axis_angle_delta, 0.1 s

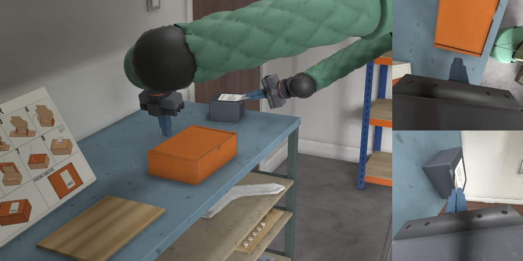R 857 -230 85, 93 21 -30, 28 15 95, 1. L 705 348 155, 8 -25 -96, -98 -21 -3, 0. Base. Camera -385 1430 724, 63 -69 -35, -75 -67 -2

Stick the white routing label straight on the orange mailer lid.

right position: 0.0 -0.1 0.9; rotation: -0.42 0.91 0.01 1.7; gripper: 0.0
left position: 0.1 0.0 -0.1
base: 0.0 0.0 0.0
